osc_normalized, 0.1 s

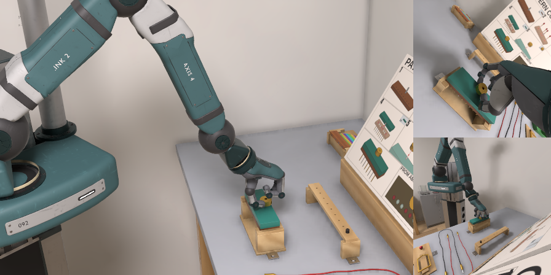R 263 489 77, 0 0 -100, 41 91 0, 5, tips 6 32 107, 29 60 108, 6 45 69. Base. Camera 1064 -379 837, -67 59 -44, 68 73 -6

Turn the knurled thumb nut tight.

[0.000, 0.000, 0.000, 0.000, 0.000, 0.000, 0.95, 0.009, -0.001, 0.002, -0.009, 0.009, 0.003, 0.000, 0.000, 0.000, 0.000, 0.000, 0.000]
